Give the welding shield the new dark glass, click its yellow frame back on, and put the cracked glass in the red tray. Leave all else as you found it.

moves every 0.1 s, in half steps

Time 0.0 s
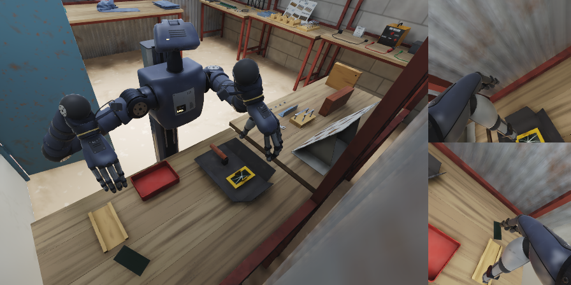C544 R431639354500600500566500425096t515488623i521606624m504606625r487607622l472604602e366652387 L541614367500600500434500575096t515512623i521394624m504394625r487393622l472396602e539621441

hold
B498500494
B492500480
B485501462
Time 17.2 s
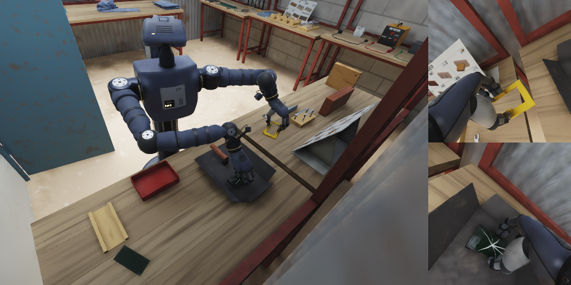C544 R545688394500600499563500422051t515515625i524581625m506581625r490540565l479539559e449644396 L584656445500600500417500556042t516481624i521424626m504424626r488431622l473428609e586636532

R499516502i500503500e497494498
Rt500492500r500500501l500500501e498498499
Rt500497500
Rt500498500
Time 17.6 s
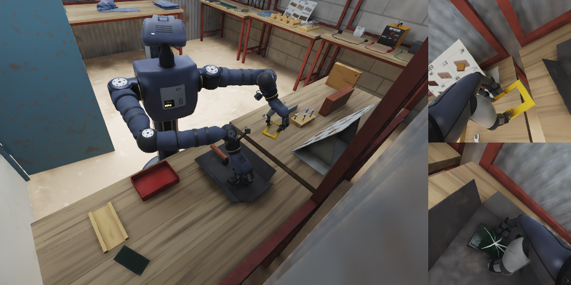C544 R545690394500600500563500422059t515510624i524584625m506583625r490540566l479539560e449643396 L583656445500600500417500556042t516481624i521424626m504424626r488431622l473428609e586636532

Rt500505500i500496500m500496500
Rt500511500i500489500m500489500
Rt500506500i500498500m500497500l500500499
Rt501512499i500496500m500495499r500500497l500500497
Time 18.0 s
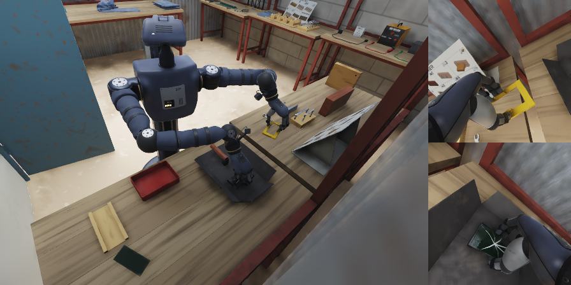C544 R545690394500600500563500422049t515515625i524579626m506578626r490540566l478539559e449643396 L583655445500600500417500556042t516481624i521424626m504424626r488431622l473428609e586636532

Rt501515498i499495499m500495498l501500497
Rt501514498m500493498r500500497
Rt501514498i499492499m500491498r500500497l501501497
Ri500492499
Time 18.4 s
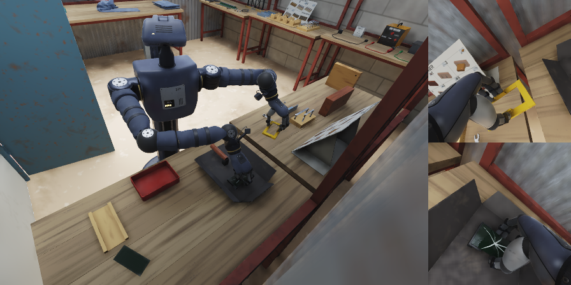C544 R544690394500600500563500422046t515516624i523578625m506578625r490540562l479540556e449643396 L583655445500600500417500556042t516481624i521424626m504424626r488431622l473428609e586636532

Rr500500497
R500500500r500500497l500500498
R500490500 Lt502469491m500513496
R500478500t500515498i499493499r500501497l500500498
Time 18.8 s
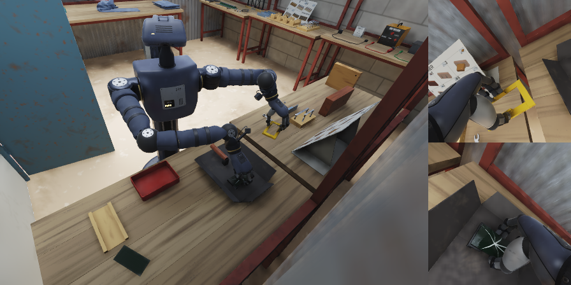C544 R545688394500600500563500422046t515516625i524578625m507577625r490540559l479540553e449642396 L584656445500600500417500556042t516481624i521424626m504424626r488431622l473428609e586636532

R498466499
R494456499
R485438498r499501499l500501499e486456489
R472426497e480450483
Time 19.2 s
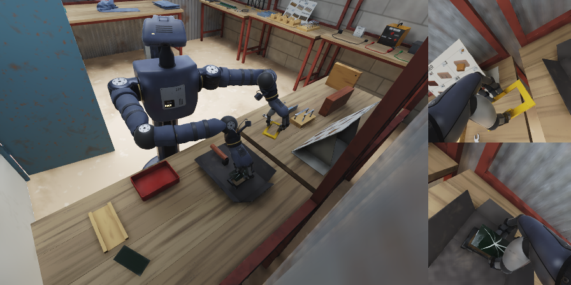C544 R542677394500600499563499422046t515516625i524577625m507577625r490541557l478541552e448636395 L584656445500600500417500556042t516481625i521424626m504424626r488431622l473428609e586636532

R445440495e454466475 Le500496500
R418462493502500501500r500502499l500501499e428480464
R401482490
R397494489
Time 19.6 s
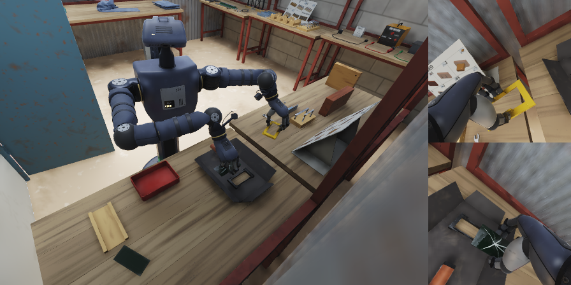C544 R527669392500600500563500422046t515516625i524577625m507577625r490543556l478542551e434631388 L583656445500600500417500556042t516481625i521424626m504424626r488431622l473428609e586636532

R398500490
R398500490
R397502489e398502483
R396502491e398502490
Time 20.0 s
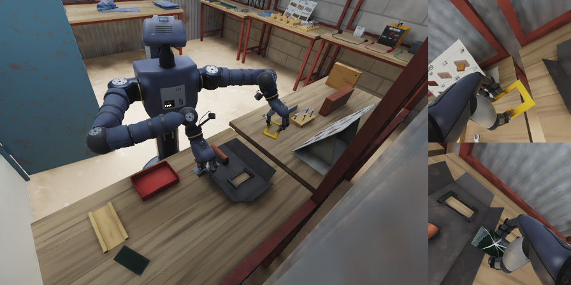C544 R504669390500600500563499422046t515516625i524577625m507577625r490543556l478542551e412633383 L584655445500600500417500556042t516481625i521424626m504424626r488431622l473428609e586635532

R396502491502502501500e401504499
R397502489e396504505
R398500490e392504512
R398502490e392504521
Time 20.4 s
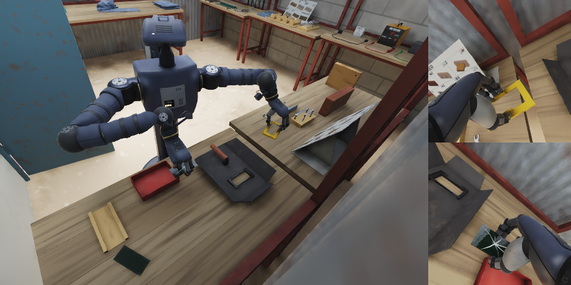C544 R479669388501600500562500422046t515516625i524577625m507577625r490543556l478542551e389634384 L584656445500600500417500556042t516481625i521424626m504424626r488431622l473428609e586635532

R398504490e388502531
R400510491
R412522491
R427534493
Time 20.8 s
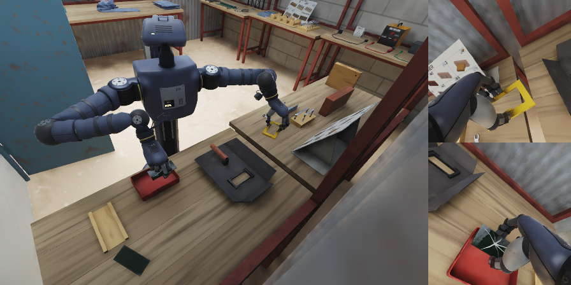C544 R458673386500600500562500422046t515516625i524577625m507577625r490543556l478542551e365635392 L583655445500600500417500556042t516481625i521424626m504424626r488431622l473428609e586635532

R449532495
R469526498
R485516498
hold
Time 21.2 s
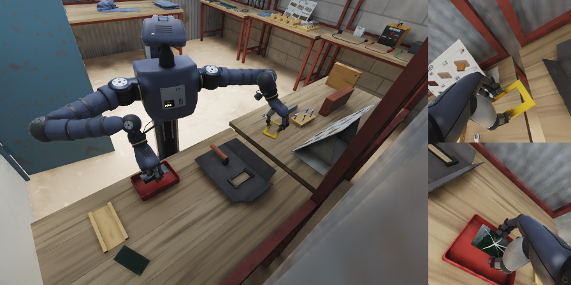C544 R452678385500600500562500422046t515516625i524577625m507577625r490543556l478542551e356637398 L583655445500600500417500556042t516481625i521424626m504424626r488431622l473428609e586635532

hold
hold
R496514502
R492530505
R493536503 Lt501469491
